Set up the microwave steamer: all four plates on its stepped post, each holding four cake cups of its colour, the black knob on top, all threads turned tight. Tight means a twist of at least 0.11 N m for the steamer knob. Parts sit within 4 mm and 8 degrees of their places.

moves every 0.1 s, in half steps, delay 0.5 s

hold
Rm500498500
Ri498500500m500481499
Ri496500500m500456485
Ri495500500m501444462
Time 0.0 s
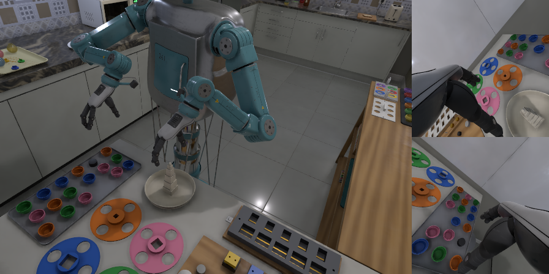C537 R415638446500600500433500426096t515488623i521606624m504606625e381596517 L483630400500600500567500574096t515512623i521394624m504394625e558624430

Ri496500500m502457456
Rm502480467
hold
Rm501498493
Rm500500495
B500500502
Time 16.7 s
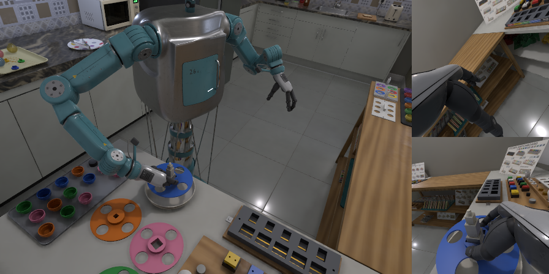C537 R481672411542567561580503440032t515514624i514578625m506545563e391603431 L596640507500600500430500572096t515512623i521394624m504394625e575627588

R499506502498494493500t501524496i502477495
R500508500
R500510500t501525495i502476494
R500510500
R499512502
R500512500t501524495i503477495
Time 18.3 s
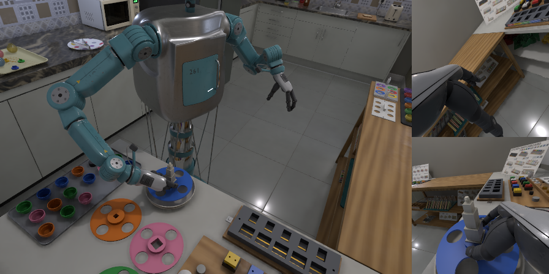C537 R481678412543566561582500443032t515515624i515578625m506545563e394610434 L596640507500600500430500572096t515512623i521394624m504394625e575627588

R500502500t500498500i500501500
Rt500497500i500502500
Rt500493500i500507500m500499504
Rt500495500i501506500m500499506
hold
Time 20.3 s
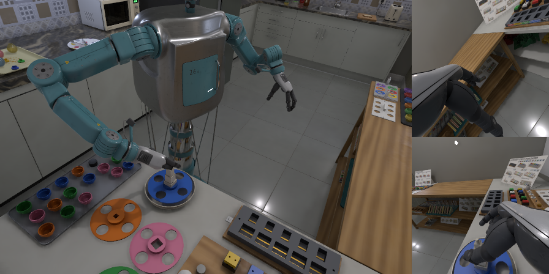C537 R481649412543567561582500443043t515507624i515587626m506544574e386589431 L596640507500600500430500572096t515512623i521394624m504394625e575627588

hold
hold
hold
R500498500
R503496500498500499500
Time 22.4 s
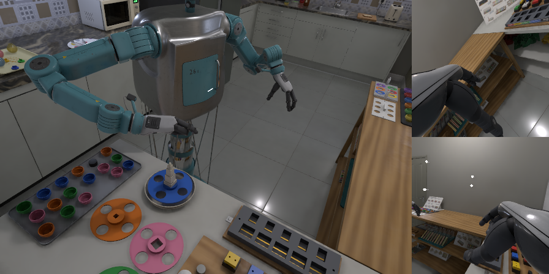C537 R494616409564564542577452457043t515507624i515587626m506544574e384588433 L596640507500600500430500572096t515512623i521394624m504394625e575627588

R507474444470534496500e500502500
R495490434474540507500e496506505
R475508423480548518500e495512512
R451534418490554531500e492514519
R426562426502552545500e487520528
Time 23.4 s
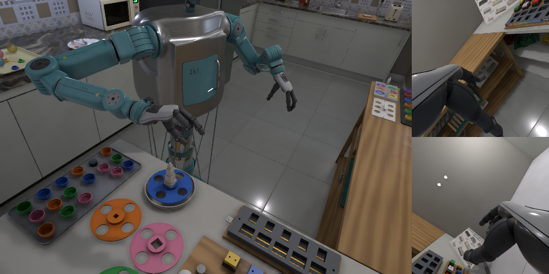C537 R498602382571566474555426462043t515507624i515587626m506544574e385589432 L596640507500600500430500572096t515512623i521394624m504394625e575627588

R383548554524488546500e488534565
R398532561521480535500e494534565
R414520564517474527500e495530563
R425514563512470520500e500530560
R437508562510468513500e504528555
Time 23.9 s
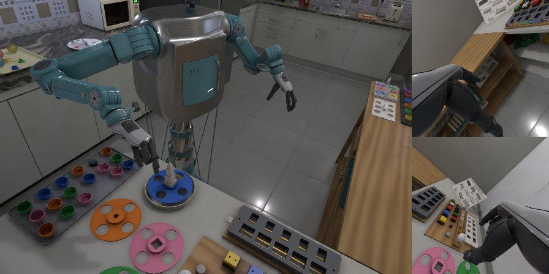C537 R468624376521594473568466435043t515507624i515587626m506544574e380595444 L596640507500600500430500572096t515512623i521394624m504394625e575627588

R445504561506468508500e507526555
R453502557505468504500e508524550
R460500552503470503500e508522548
R466500547500472500500e511516537
R473500542500476497500e509514536
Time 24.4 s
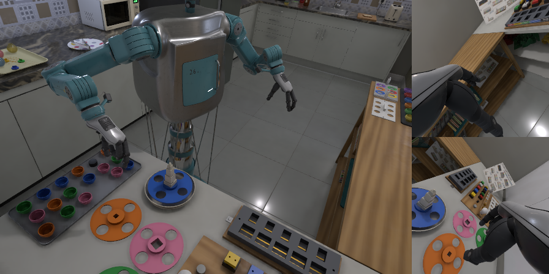C537 R441633392495599490585498447043t515507624i515587626m506544574e379604461 L596640507500600500430500572096t515512623i521394624m504394625e575627588

R480500538500478497500e509512530
R485498531500482497500e508510522
R488498524498486499500e506506518
R492500516498490499500e505504512
R494500511500494500500e502502507
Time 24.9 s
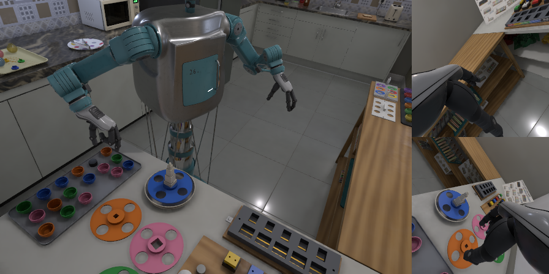C537 R430633407495599491596503473043t515507624i515587626m506544574e381610475 L596640507500600500430500572096t515512623i521394624m504394625e575627588

hold
hold
hold
hold
R484516497498496499500t500504500i500497500
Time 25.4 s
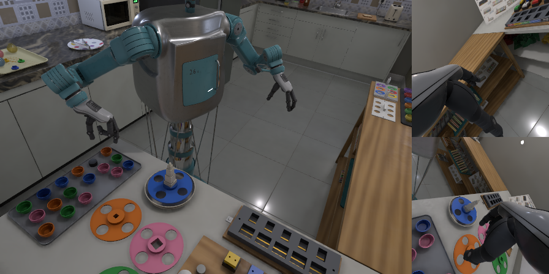C537 R426633415499599489599500488043t515507624i515587626m506544574e383613481 L596640507500600500430500572096t515512623i521394624m504394625e575627588

R467534496498492499500
R447552495497488500500t500504500i500496500
R433564494496486499500t500503500i500496500
R424572492494484501500t500507500i500493500m500500499
R421574492494484501500t500501500i500499500m500500501
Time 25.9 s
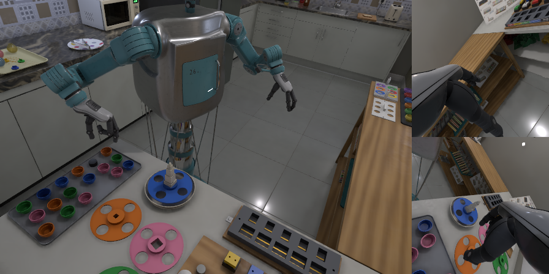C537 R426633416499599489599500490043t515507624i515587626m506544574e383613481 L596640507500600500430500572096t515512623i521394624m504394625e575627588

R421576492494484501500t500507499i500493499m500500499
R421576492494484501500t500498500i500502500m500500501
R423576494496484502500
R423574494496484502500
R427570492493484502500
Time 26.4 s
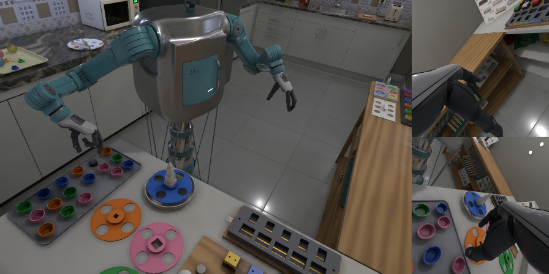C537 R410649414501599486600499502032t515514624i515580626m506544574e385615485 L596640507500600500430500572096t515512623i521394624m504394625e575627588

R432564491493486502500
R445552494496488502500
R463536495497492503500
R481518498
R493504499
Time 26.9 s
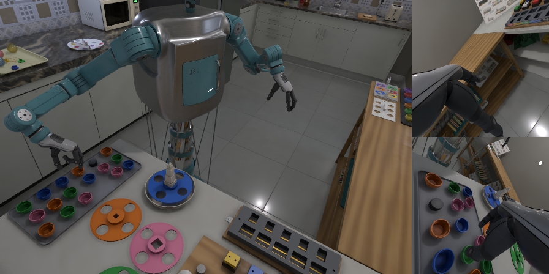C537 R390669412505598482599498516034t515513624i515581626m506544575e385616480 L596640507500600500430500572096t515512623i521394624m504394625e575627588

hold
R500500500500500500500
hold
hold
R501514498
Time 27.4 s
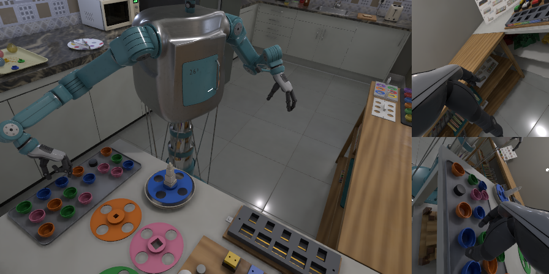C537 R379679411505598480597500523034t515513624i515581626m506544575e384616471 L596640507500600500430500572096t515512623i521394624m504394625e575627588

R503528497t500503500i500497500
R503534497t500505500i500495500
R501528498t500505500
R502518501t500505500i500494500
Rt500504500
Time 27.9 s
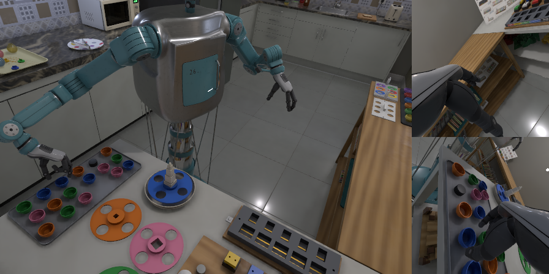C537 R379679411505598480597500524034t515513624i515581626m506544575e384616471 L596640507500600500430500572096t515512623i521394624m504394625e575627588

Rt500502499i500496499m500500499
Rt501506499i501493499m500500498
Rt501510498i501489498m500500497
R500486500t501511498m500500497
R500464500t501512498i501489498m500500497
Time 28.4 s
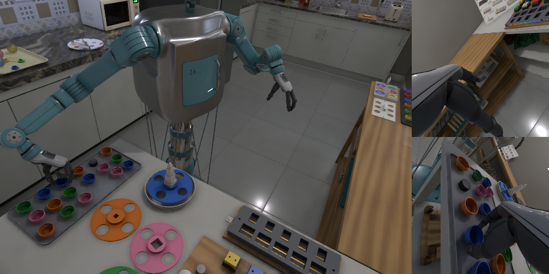C537 R380685410505598480597500524026t515518625i515575626m506544575e386618469 L596640507500600500430500572096t515512623i521394624m504394625e575627588

R512448502500498500500m500500497
R536442504500496500500m500500497
R565454506500494500500m500500497
R589476511500494500500
R604494512501494498500m500500497
R609502512500494497500
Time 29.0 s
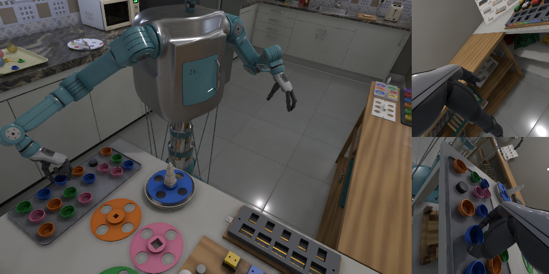C537 R380681410505598480597500524024t515520624i515573625m506544570e385617470 L596640507500600500430500572096t515512623i521394624m504394625e575627588

R610504510500494497500m500500497
R612502512500494497500
R612502512501494498500
R609502512500494500500m500501498
R609502512500494500500
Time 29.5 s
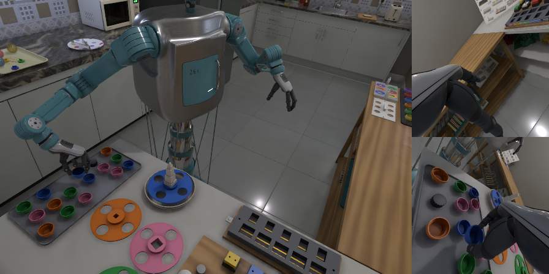C537 R400673413505598480596501528024t515520624i515573625m506544566e387619479 L596640507500600500430500572096t515512623i521394624m504394625e575627588

R609502512500494497500
R609502512500494497500
R611500513501494498500
R606500512500494500500
R602502511500494500500e540532476
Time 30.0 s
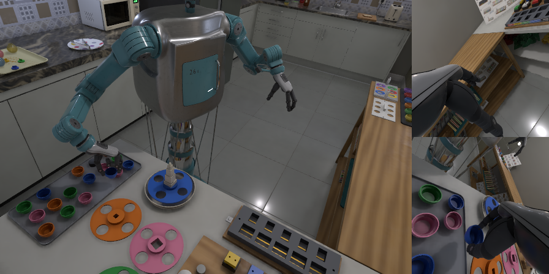C537 R429674416506598480594501533024t515520624i515573625m506544563e393625482 L596640507500600500430500572096t515512623i521394624m504394625e575627588

R585502510
R563500508500496497500
R539500506
R519498502
hold
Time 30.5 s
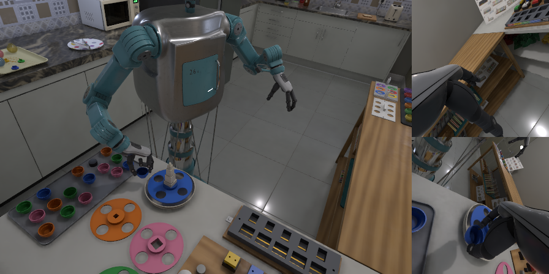C537 R457674419507598481592501538024t515520624i515573625m506545562e400632478 L596640507500600500430500572096t515512623i521394624m504394625e575627588

R498500499
hold
R498502499t500508499i501492499
R500514500t500503500i500497500
R500526500t500499500i500501500
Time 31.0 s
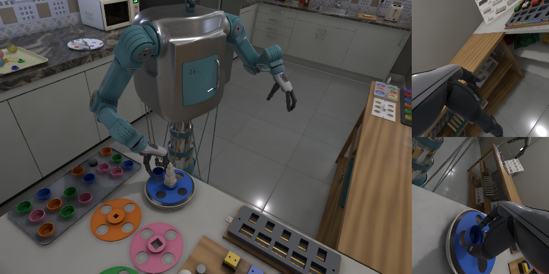C537 R470674420509598481592500540024t515520624i515573625m506545562e406637474 L596640507500600500430500572096t515512623i521394624m504394625e575627588

R498530499t500499500i500501500
R498528499t500498500i500502500
Rt500498500i500502500
R500506500t500494500i500506500m500500502
Rt500496500m500499506
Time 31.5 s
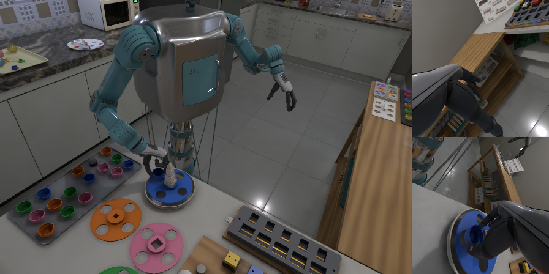C537 R469676420509598481592500540025t515519624i515574626m506545562e406637474 L596640507500600500430500572096t515512623i521394624m504394625e575627588

Rm500498507
Rm500499507
R499492502m500500506
R495476503502504501500
R477468512504510501500m500500503
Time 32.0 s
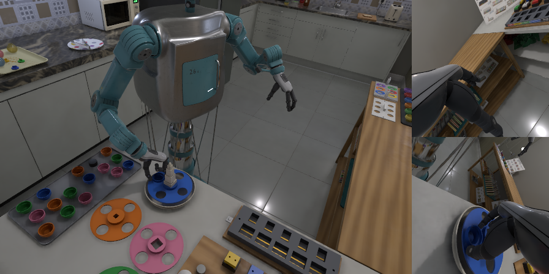C537 R469680420509598481592500540032t515515624i515578626m506545563e407637475 L596640507500600500430500572096t515512623i521394624m504394625e575627588

R453474526507520504500e482486547
R432484535510528503500m500500501
R422490542513534503500
R420496541513534503500e460450571
R424506539513534503500e449434559
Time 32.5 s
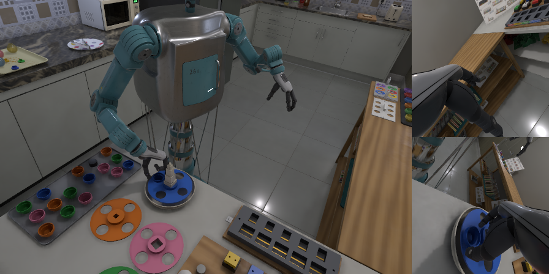C537 R468677420508598481592500539034t515513624i515581626m506543573e406637475 L596640507500600500430500572096t515512623i521394624m504394625e575627588

R427512536514532501500e457438553
R429516533513530500500e481454554
R440516529510526500500
R457512521507518501500
R474508513504512501500
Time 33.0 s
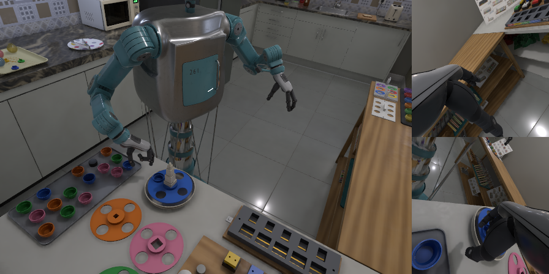C537 R450674430502600490599499513034t515513624i515581626m506543574e399629491 L596640507500600500430500572096t515512623i521394624m504394625e575627588

R488504505
hold
R500500500
hold
R501502498
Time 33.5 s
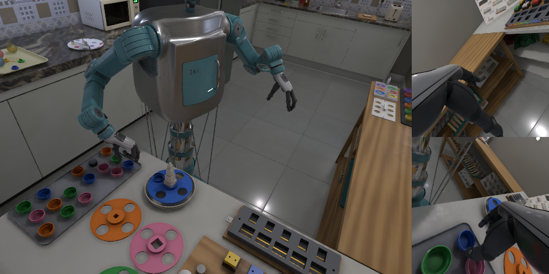C537 R435678438501600499600499490034t515513624i515581626m506543574e394618504 L596640507500600500430500572096t515512623i521394624m504394625e575627588

R503516500
R506530502t500503500i500497500
R504534501t500505500i500495500
R503530500
R500518500t500504500i500495500
Rt500504500i500495500
hold
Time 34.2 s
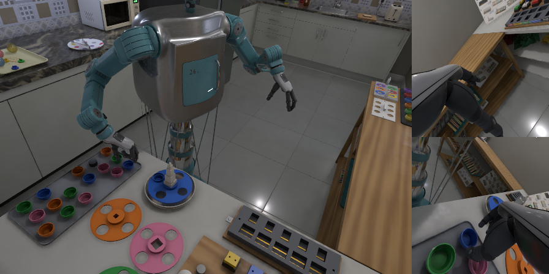C537 R434679438500600500599500489034t515513624i515581626m506543574e395618505 L596640507500600500430500572096t515512623i521394624m504394625e575627588

R500500500t500501500
Rt501506499i501493498m500500498
R500488500t501510499i501489498m500500497
R500466500t501511498m500500497
R522454502t501512498i501489498m500500497
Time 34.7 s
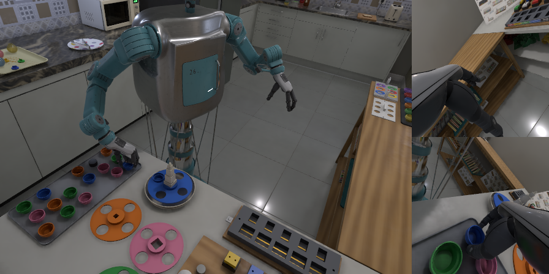C537 R435685438500600500599500489026t515518624i515575626m506543574e396620505 L596640507500600500430500572096t515512623i521394624m504394625e575627588

R560462505t501512498m500500497e510510500
R592474508m500500497e525528495
R607482508m500500497e519530477
R609484499e499526450
R610484489501500498500m500500497e501536429
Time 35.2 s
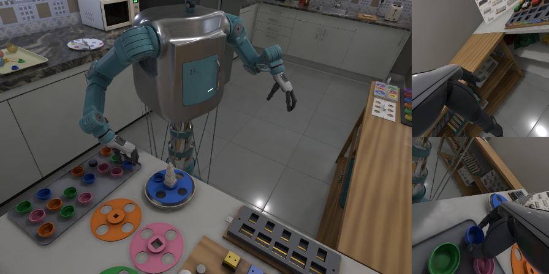C537 R435682438500600500599500489025t515519624i516573625m506543572e396619505 L596640507500600500430500572096t515512623i521394624m504394625e575627588

R607486474
R603486460m500500497
R596486449
R590486444500498500500e571556411
R572498453m500501499
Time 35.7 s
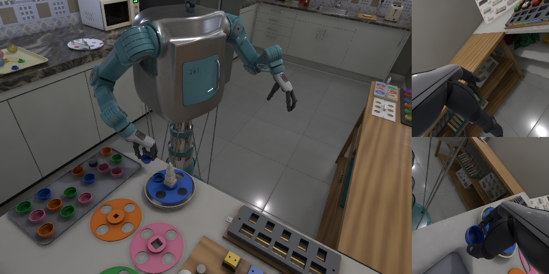C537 R457675439500600500599500489024t515519624i515573625m506543567e398624500 L596640507500600500430500572096t515512623i521394624m504394625e575627588

R545514470
R520520488
R507512498
hold
hold
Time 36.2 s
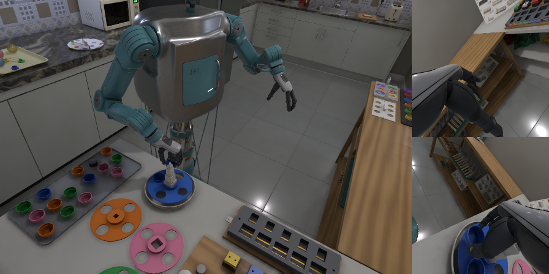C537 R483672429500600500599500489024t515519624i515573625m506543564e410639478 L596640507500600500430500572096t515512623i521394624m504394625e575627588

hold
R498512499t500509499i500492499
R500524497t500503500i500497500
R500530497t500499500i500501500
R498526499
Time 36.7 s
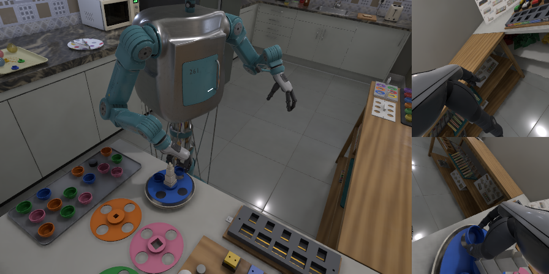C537 R489674425500600500599500490025t515519624i515573625m506544563e416642473 L596640507500600500430500572096t515512623i521394624m504394625e575627588

R498516499t500498500i500502500
Rt500498500i500502500
Rt500495500i500506500m500500502
Rm500499506
Rt500497500m500500506
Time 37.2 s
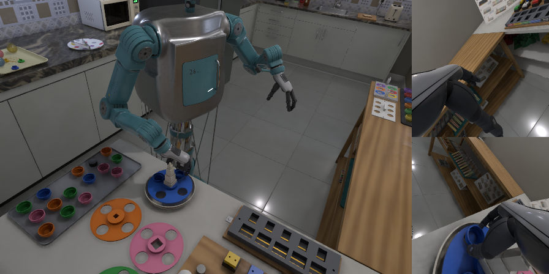C537 R489679424500600500599500490027t515518624i515574626m506544563e416642474 L596640507500600500430500572096t515512623i521394624m504394625e575627588

Rm500500506
R500488500500502500500m500500506
R500466500500504500500
R484458510500510500500e492496519
R456470529500520500500e469482557
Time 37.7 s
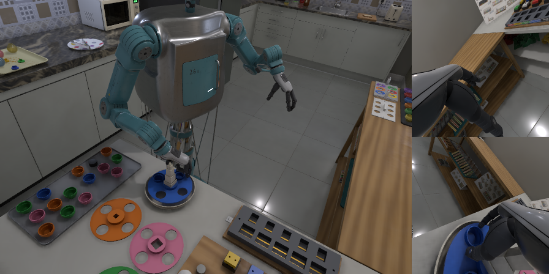C537 R489680424500600500599500490034t515513624i515580625m506544567e416642474 L596640507500600500430500572096t515512623i521394624m504394625e575627588

R434488536500528500500e440462570
R427500523500530500500e440456567
R419504504500530500500e449454562
R406506488500534500500e441442550
R396508482500536500500e444438547
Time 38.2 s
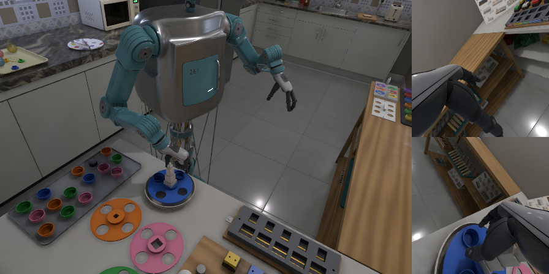C537 R487674426500600500599500484035t515513624i515581625m506544574e415641475 L596640507500600500430500572096t515512623i521394624m504394625e575627588

R392508481500536500500
R392508481499536502500
R392508481499536502500
R391508478499536502500
R391508478500536500500e496474530
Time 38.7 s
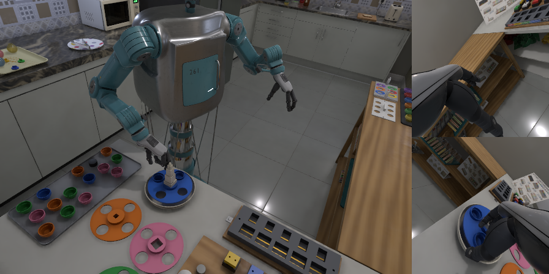C537 R465674428500600500590500457035t515513624i515581625m506544574e401630492 L596640507500600500430500572096t515512623i521394624m504394625e575627588

R392508481502536501500e503484528
R392506481500536503500e511496522
R394506481499534502500e509498515
R401506481500532500500
R415506484500528500500
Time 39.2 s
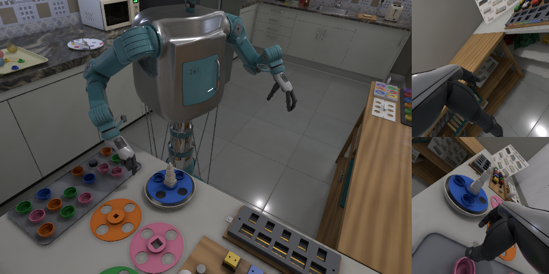C537 R437676423500600500572500430035t515513624i515581625m506544574e393617503 L596640507500600500430500572096t515512623i521394624m504394625e575627588

R436506489499522502500
R461504494499514502500
R484502497
hold
hold
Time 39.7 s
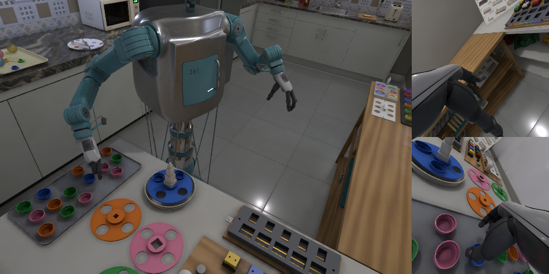C537 R410678418501600501547500412035t515513624i515581625m506544574e394615508 L596640507500600500430500572096t515512623i521394624m504394625e575627588

hold
R500514500
R500528500t500503500i500497500
R498534499t500505500i500495500
R498528499
R500518500t500504500i500495500
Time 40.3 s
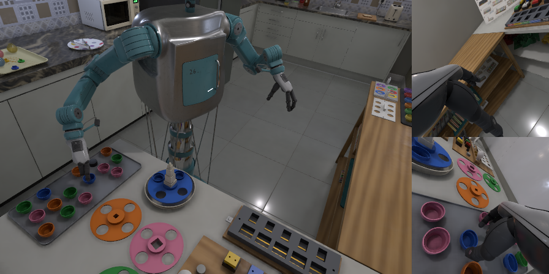C537 R403678417500600500540500408035t515513624i515581625m506544574e394615508 L596640507500600500430500572096t515512623i521394624m504394625e575627588

Rt500504500i500495500
Rt500504500
Rt500501500i500498500
Rt501506499i501494499m500500499
R500486500t501510498i501490498m500500497
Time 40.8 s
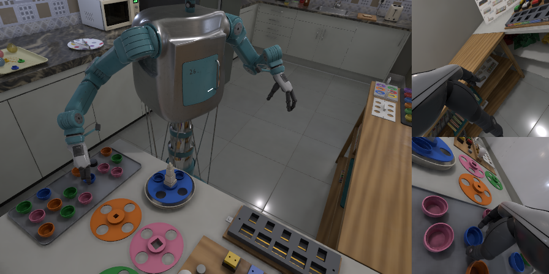C537 R402684417500600500540500408029t515516624i515577625m506544574e395617506 L596640507500600500430500572096t515512623i521394624m504394625e575627588

R500462500t501511498i501489498
R522454495t501512498i501488498m500500497
R564464485m500500497
R597478476m500500497e527540486
R610484473m500500497e537556476
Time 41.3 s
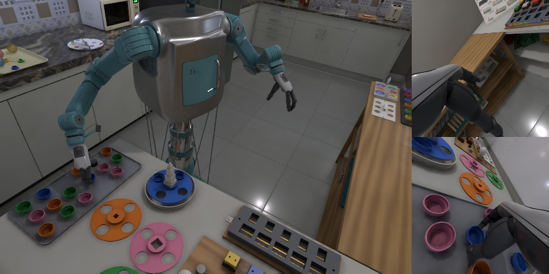C537 R403685417500600500540500408025t515518624i515574626m506544573e395617506 L596640507500600500430500572096t515512623i521394624m504394625e575627588

R614488474e538556469
R614488474m500500497e520542457
R614488472e500528440
R612490473e495526427
R614490474m500501497e521540427
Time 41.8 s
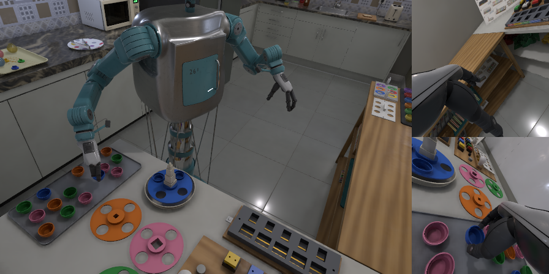C537 R417676413500600500540500408024t515519624i515573625m506544568e397619506 L596640507500600500430500572096t515512623i521394624m504394625e575627588

R614488474e551554431
R611488475e569554435
R607488477e575548437
R588500481e566536451
R557516487e538518469
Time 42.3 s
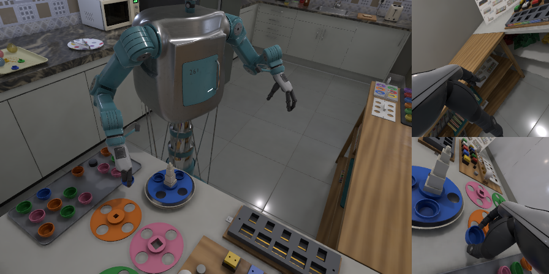C537 R446674407500600500540500408024t515519624i515573625m506544565e401630493 L596640507500600500430500572096t515512623i521394624m504394625e575627588

R528522494500498500500e511504483
R510512498e498498493
hold
hold
hold
